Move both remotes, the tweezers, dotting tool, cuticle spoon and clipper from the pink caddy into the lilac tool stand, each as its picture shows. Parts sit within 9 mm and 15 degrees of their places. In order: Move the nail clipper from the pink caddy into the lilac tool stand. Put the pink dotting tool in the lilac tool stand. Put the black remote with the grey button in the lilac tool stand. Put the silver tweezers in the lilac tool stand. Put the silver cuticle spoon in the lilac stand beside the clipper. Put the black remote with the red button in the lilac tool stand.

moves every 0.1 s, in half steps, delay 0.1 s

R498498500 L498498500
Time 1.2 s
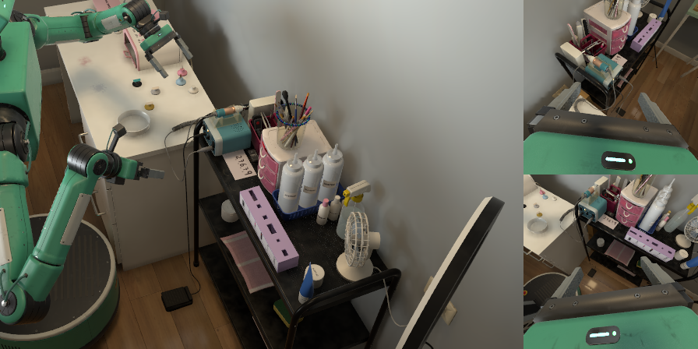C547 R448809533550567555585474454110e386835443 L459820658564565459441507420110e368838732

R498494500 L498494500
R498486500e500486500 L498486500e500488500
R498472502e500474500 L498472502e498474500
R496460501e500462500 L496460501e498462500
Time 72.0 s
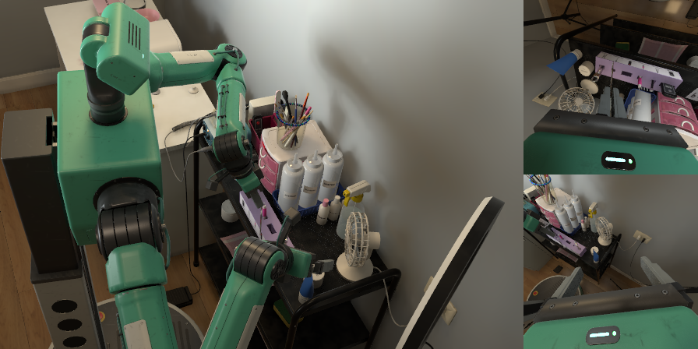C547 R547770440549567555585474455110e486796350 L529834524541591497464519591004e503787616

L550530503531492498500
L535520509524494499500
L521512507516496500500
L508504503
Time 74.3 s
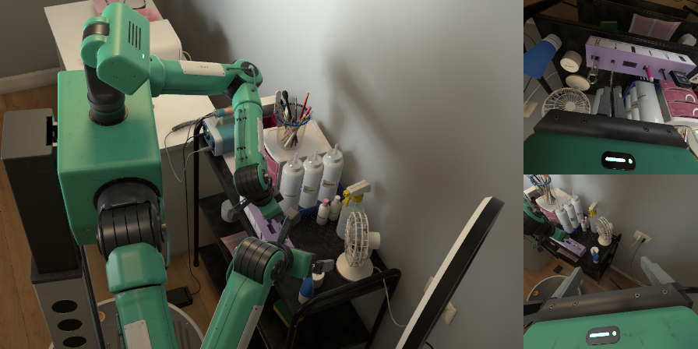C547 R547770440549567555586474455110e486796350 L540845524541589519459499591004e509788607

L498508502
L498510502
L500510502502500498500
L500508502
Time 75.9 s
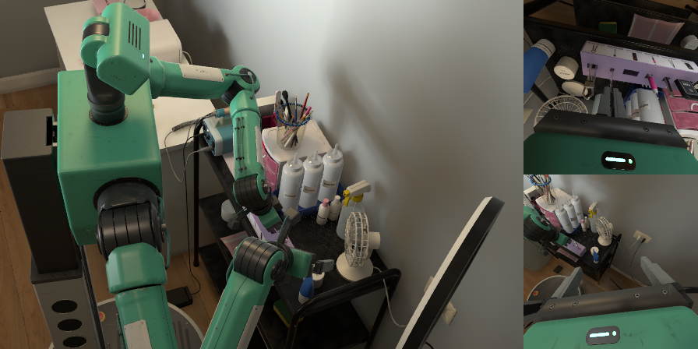C547 R547770440549567555586474455110e486796350 L541854525542589519460499591004e507792606

hold
hold
L498498502498500500518
hold
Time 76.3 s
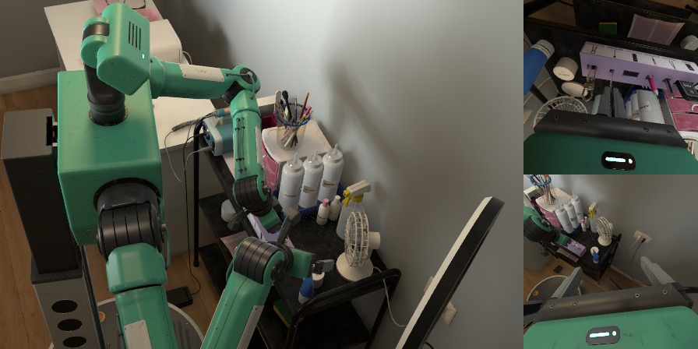C547 R547770440549567555586474455110e486796350 L541854525542589519460499591017e507792606

L498498502500500500500
hold
hold
hold
L495496503
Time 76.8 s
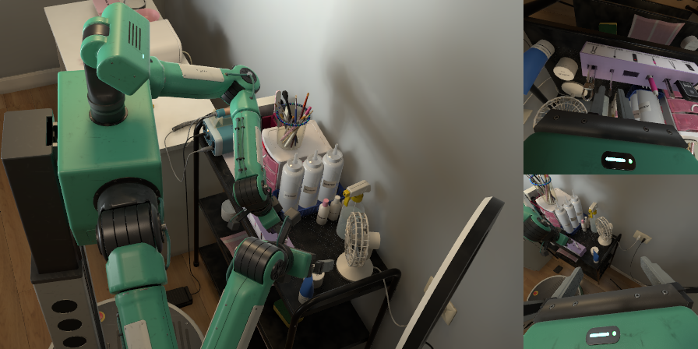C547 R547770440549567555586474455110e486796350 L541854525541589519460499591022e507792606

L490486501
L484474500498498500500
L471462516486494498500
L460456541470488498500
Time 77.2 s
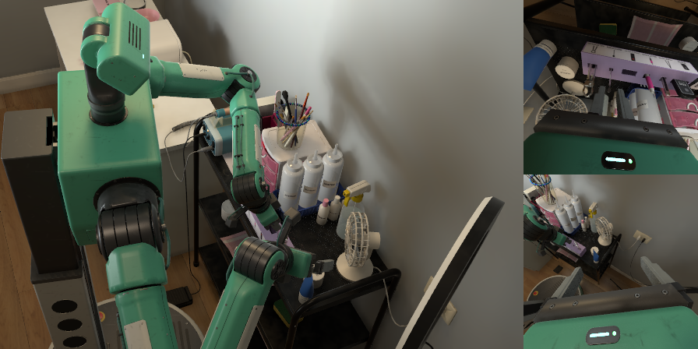C547 R547770440549567555586474455110e486796350 L538849526541590516458503591022e506792609

L450458570458482496500e408488618
L447464591454476495522e378480634
L452474606464468495500e367478622
L459484615479464495500e373470599
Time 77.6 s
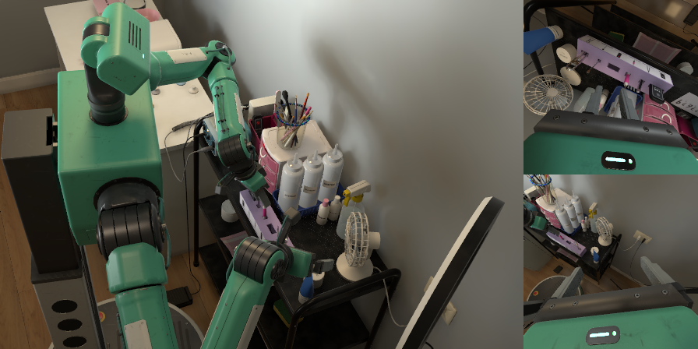C547 R547770441549567555586474455110e486796351 L526841547544590497440532574044e481788636

L465492618490464497500
L468496625498462500500
L468498627500460500500
L468498627500460500500e395450544
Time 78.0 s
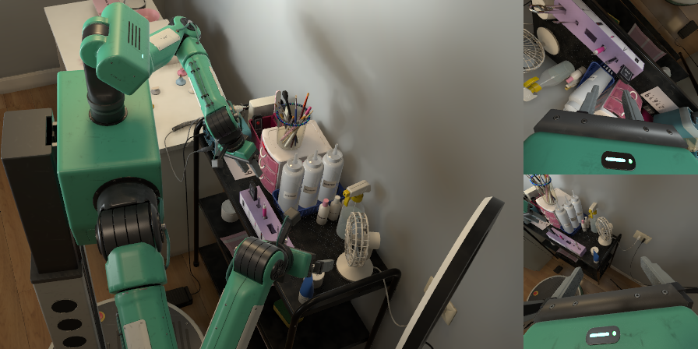C547 R547770440549567555586474455110e486796350 L520840571545589506424534555044e455780651

L467496629500460500500e398440536
L467496629500460500500
L466496626500462500500
L466496624500462500500
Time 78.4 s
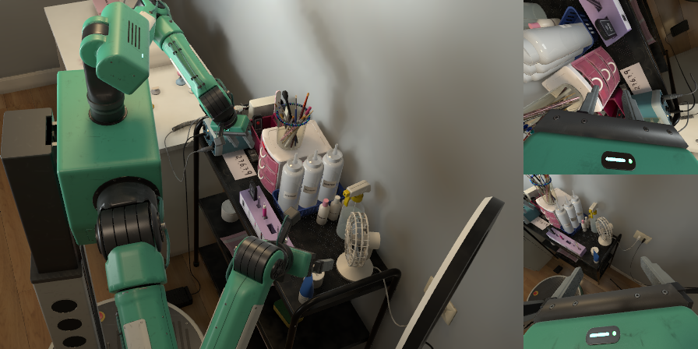C547 R547770440549567555586474455110e486796351 L513840598541589518411534530044e432767657

L470498625500460502500
L477502620497460504500
L494508612493462509500
L514514603486464516500
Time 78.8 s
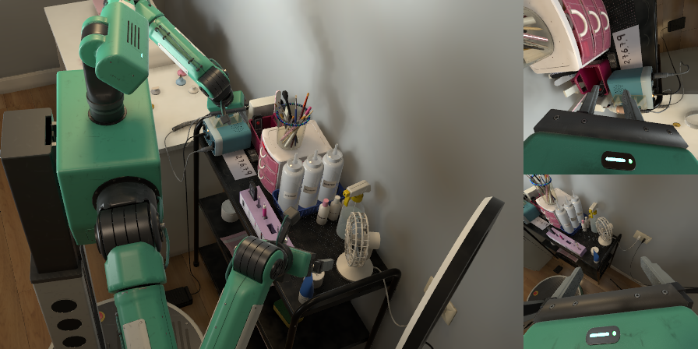C547 R547770440549567555585474455110e486796350 L509841628528592526405530498044e418759657

L540522591479464523500
L558528577472466526500
L560528561472472526500e579530499
L552522548475476523500
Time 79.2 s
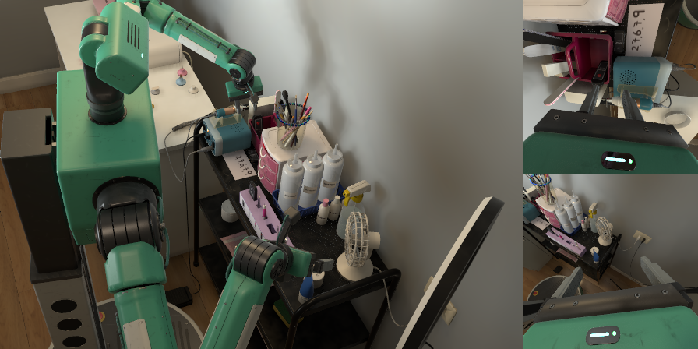C547 R547770440549567555586474455110e486796350 L520847642507599513404510474044e429764657

L534514531484484516500
L518508519491490509500
L507500507495496503500
hold
